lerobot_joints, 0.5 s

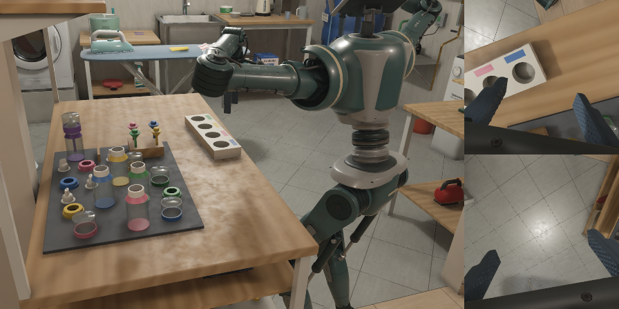R joints -2 113 26 98 -62 108 -161, 346 -436 351, 0 0 -100, 0 100 0, 110. L joints 127 78 -111 136 -74 95 -91, 299 285 199, 1 -1 -100, -52 85 -1, 83. Torso joints 413. Base. Camera -602 1170 639, 64 -63 -44, -69 -72 3
{"right_j1.pos": -2.1, "right_j2.pos": 113.1, "right_j3.pos": 26.2, "right_j4.pos": 98.4, "right_j5.pos": -62.2, "right_j6.pos": 108.1, "right_j7.pos": -161.2, "right_grip.pos": 100, "left_j1.pos": 127.3, "left_j2.pos": 77.8, "left_j3.pos": -111.0, "left_j4.pos": 135.9, "left_j5.pos": -73.5, "left_j6.pos": 94.6, "left_j7.pos": -91.0, "left_grip.pos": 75, "t1.pos": 412.6, "forward.pos": 0.0, "left.pos": 0.0, "turn_left.pos": 0.0}

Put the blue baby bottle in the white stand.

{"right_j1.pos": -2.2, "right_j2.pos": 113.3, "right_j3.pos": 26.2, "right_j4.pos": 98.3, "right_j5.pos": -62.1, "right_j6.pos": 108.1, "right_j7.pos": -161.2, "right_grip.pos": 100, "left_j1.pos": 125.6, "left_j2.pos": 95.7, "left_j3.pos": -109.3, "left_j4.pos": 124.5, "left_j5.pos": -83.1, "left_j6.pos": 104.6, "left_j7.pos": -104.9, "left_grip.pos": 69, "t1.pos": 411.7, "forward.pos": 0.0, "left.pos": 0.0, "turn_left.pos": 0.0}
